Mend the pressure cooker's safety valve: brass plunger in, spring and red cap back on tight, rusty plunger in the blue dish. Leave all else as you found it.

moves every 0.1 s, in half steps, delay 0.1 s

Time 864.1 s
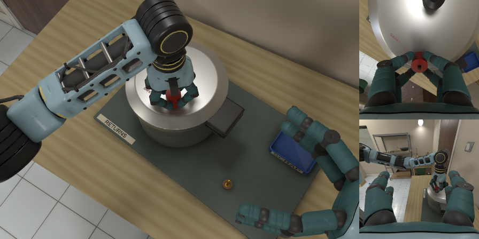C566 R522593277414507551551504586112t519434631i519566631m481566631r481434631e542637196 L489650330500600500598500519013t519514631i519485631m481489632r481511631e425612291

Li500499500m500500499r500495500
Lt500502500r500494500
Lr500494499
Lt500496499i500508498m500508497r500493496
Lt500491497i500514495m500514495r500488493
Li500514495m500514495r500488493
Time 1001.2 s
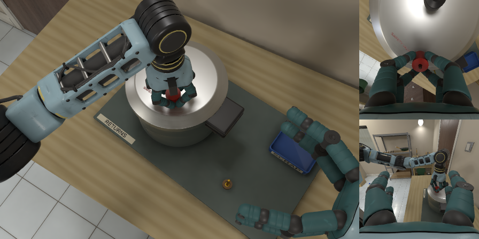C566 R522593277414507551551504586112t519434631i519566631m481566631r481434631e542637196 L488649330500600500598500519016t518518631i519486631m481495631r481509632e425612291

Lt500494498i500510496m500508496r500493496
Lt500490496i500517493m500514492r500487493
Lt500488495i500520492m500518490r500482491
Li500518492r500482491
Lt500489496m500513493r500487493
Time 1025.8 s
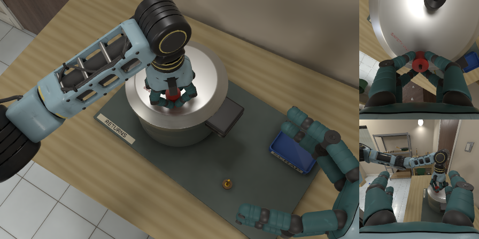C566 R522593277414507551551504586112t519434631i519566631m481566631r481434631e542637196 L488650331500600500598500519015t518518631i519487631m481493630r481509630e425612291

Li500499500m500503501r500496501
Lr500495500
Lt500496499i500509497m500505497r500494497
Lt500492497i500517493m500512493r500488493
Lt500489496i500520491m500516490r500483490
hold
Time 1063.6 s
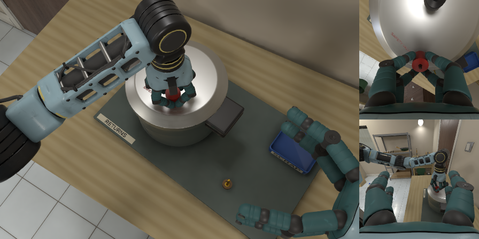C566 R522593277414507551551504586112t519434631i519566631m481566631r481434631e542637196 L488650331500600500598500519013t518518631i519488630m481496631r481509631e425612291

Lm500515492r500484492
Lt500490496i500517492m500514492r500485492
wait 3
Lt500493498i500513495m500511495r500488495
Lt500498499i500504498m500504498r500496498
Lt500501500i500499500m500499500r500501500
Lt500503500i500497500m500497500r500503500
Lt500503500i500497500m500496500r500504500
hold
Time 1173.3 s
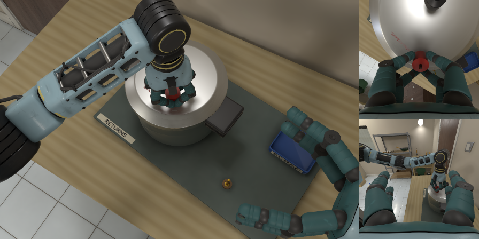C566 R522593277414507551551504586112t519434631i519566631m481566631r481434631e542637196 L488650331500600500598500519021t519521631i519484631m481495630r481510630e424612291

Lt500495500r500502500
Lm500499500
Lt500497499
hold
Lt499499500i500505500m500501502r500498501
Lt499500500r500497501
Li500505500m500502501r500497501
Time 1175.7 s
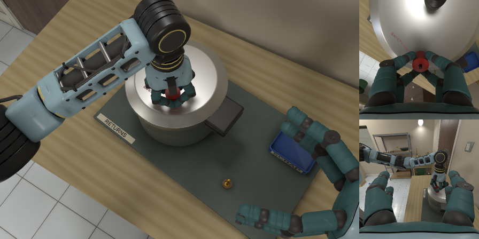C566 R522593277414507551551504586112t519434631i519566631m481566631r481434631e542637196 L488650331500600500598500519020t519521631i519484631m481496630r481509630e424612291

Lt500498499
Lt500495500
Lt500496500
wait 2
Lt499500500i500505500m500501501r500498501
Lt499501500
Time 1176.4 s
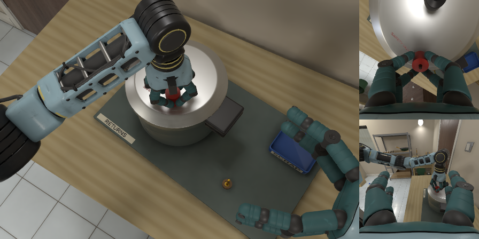C566 R522593277414507551551504586112t519434631i519566631m481566631r481434631e542637196 L488650331500600500598500519016t519518631i519487631m481494630r481511631e425612291

Li500505500m500502501
Li500501500m500502501r500496501
Lr500495500
L498500500r500494499
Lt500498500i500506498m500504498r500495498
Lt500493498i500513495m500511494r500490495
Lt500489496i500519491m500518490r500483491
Lt500491497i500516493m500515492r500485492
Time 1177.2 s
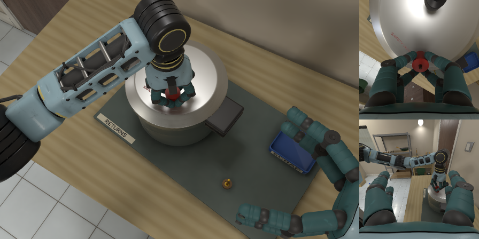C566 R522593277414507551551504586112t519434631i519566631m481566631r481434631e542637196 L488650331500600500598500519011t519517630i519489631m481498630r481507631e425612291

Lt500494498i500513495m500509496r500490495
Lt500493498i500514494m500509495r500489494
Lt500492497i500515493m500511494r500487493
Lt500491496i500517491m500513492r500485492
Li500517492
Lt499493498i500514494m500510495r500488494
Lt499492498i500516493m500512494r500486493
Lt499491497i500517492m500513493r500485492
hold
Lt500495498i500509496m500506496r500492496
Lt500501500i500499500m500500499r500501500
Lt500502500i500498500m500498500r500502500
Lt500504500i500496500m500496500r500505500
Lr500504500
Lm500497500r500504500
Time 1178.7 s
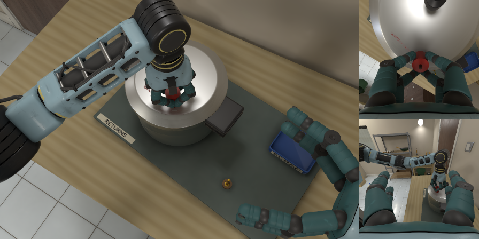C566 R522593277414507551551504586112t519434631i519566631m481566631r481434631e542637196 L488650331500600500598500519019t519520630i519486631m481497629r481509630e425612291

Lt500499500m500497501
Lt500495500
hold
hold
Lt500498500
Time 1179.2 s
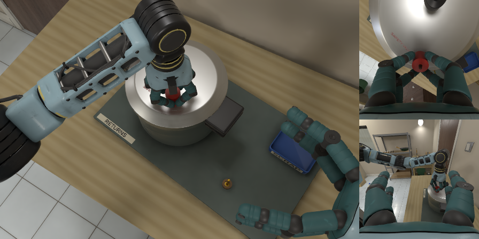C566 R522593277414507551551504586112t519434631i519566631m481566631r481434631e542637196 L488650331500600500598500519016t519517631i519485631m481495630r481510631e425612291

Lt500498500r500500501
Lt500501500i500505500m500501501r500498501
hold
Lr500496500
Li500499500m500501501r500495500
Lt500501501
Lt500499500i500504499m500502499r500497499
Lt500494498i500512496m500509496r500490495
Lt500490496i500518492m500515491r500484491
Lt500489496i500519491m500517491r500482490
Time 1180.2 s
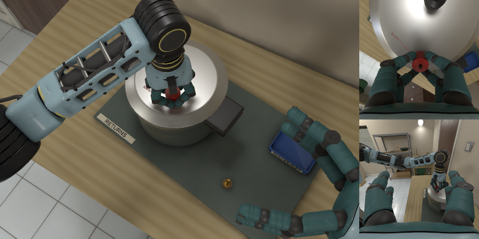C566 R522593277414507551551504586112t519434631i519566631m481566631r481434631e542637196 L488650331500600500598500519012t519517630i519489631m481496631r481508631e425612291

Lt500491497i500516493m500511494r500487493
Li500517492m500512493r500486492
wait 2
Lr500486493
Lt499493498i500513495m500509495r500489495
Lt500498499i500504498m500503498r500496498
Lt500501500i500499500m500499500r500501500
Lt500503500i500497500m500497500r500504500
Lt500503500i500497500m500497500
hold
Lm500497500r500503500
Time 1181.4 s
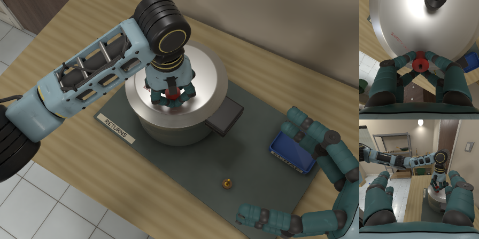C566 R522593277414507551551504586112t519434631i519566631m481566631r481434631e542637196 L488650331500600500598500519018t519520630i519485631m481496629r481509630e425612291

Lt500498500r500503500
Lt500495500m500498500r500503500
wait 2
Lr500500501
Lt499501500i500505500m500500502r500499502
hold
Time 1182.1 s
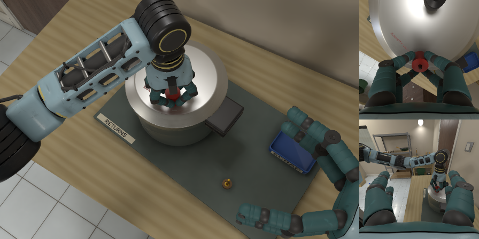C566 R522593277414507551551504586112t519434631i519566631m481566631r481434631e542637196 L488650331500600500598500519015t519517631i519485631m481494629r481511630e425612291

Li500502500m500501502r500497501
Lt500501500i500499499m500501501r500495500
Lr500494500
Lt500499500i500504499m500502499r500497499
Lt500494498i500512496m500509495r500490495
Lt500490497i500518493m500515492r500484491
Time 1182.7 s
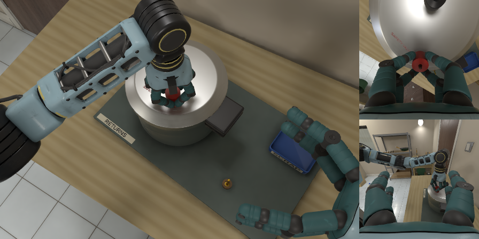C566 R522593277414507551551504586112t519434631i519566631m481566631r481434631e542637196 L488650331500600500598500519015t519518631i519487631m481495631r481509632e425611291

hold
Lt500494498i500512495m500510495r500489494
Lt500493497i500514494r500490495
Lt500492497i500515493m500511494r500488493
Lt500490496i500517492m500513493r500486492
hold
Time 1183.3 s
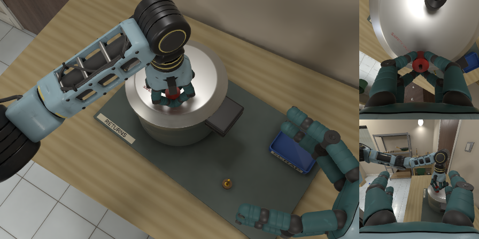C566 R522593277414507551551504586112t519434631i519566631m481566631r481434631e542637196 L488650331500600500598500519011t519516630i519489630m481499629r481505630e425612291

Lt499491497m500512493r500486493
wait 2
Lt500495499i500508497m500506497r500493497
Lt501500500i500500499m500500501r500500499
Lt500502500i500498500m500498500r500502500
Lt500503500i500497500m500497500r500504500
hold
Lm500497500r500503500
Lm500497500r500503500
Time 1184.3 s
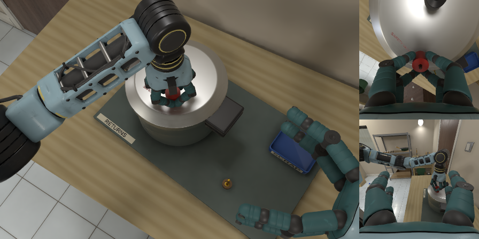C566 R522593277414507551551504586112t519434631i519566631m481566631r481434631e542637196 L488650331500600500598500519018t519520630i519486631m481496629r481509630e425612291

Lt500497500m500497500r500503500
Lt500495499
hold
Lr500501500
Lm500500501r500499500
Lt499503501i500504500m500500502r500498501
hold
Li500502500m500502501r500498501
Li500499500r500496501
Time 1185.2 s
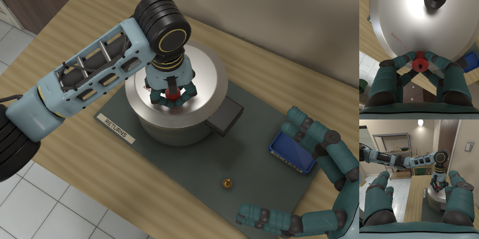C566 R522593277414507551551504586112t519434631i519566631m481566631r481434631e542637196 L488649331500600500598500519017t518519631i519487631m481495631r481510631e425611291

Lr500495500
Lr500494500
Lt500497499i500506498m500504498r500495497
Lt500493498i500513495m500511495r500488494
Lt500489496i500519492m500517491r500483490
Lt500493498i500512495m500512494r500487494
Lt500493498i500512495r500490495
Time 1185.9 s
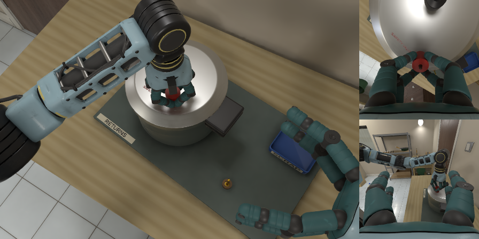C566 R522593277414507551551504586112t519434631i519566631m481566631r481434631e542637196 L488650331500600500598500519011t519517630i519489630m481499629r481505630e425612291

Li500513494m500510494r500488494
Lt500491497i500515493m500512493r500486493
Li500516493m500513493r500485492
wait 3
Lt500493498i500512495m500510495r500489495
Lt500498499i500504498m500503498r500496498
Lt500501500i500499500m500499500r500501500
Lt500503500i500497500m500496500r500504500
Lt500503500i500497500m500496500r500504500
hold
hold
Lt500498500r500502500
Lt500495500m500499500r500502500
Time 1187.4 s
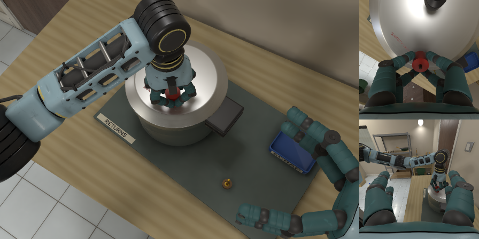C566 R522593277414507551551504586112t519434631i519566631m481566631r481434631e542637196 L488650331500600500598500519019t519520630i519485631m481495629r481509630e425612291

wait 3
Lt500501500i500504500m500501501r500498501
hold
Li500504500r500497501
Lt500501500i500499500m500501501r500495500
Lr500494500
Lt500496499i500507497m500505498r500493497
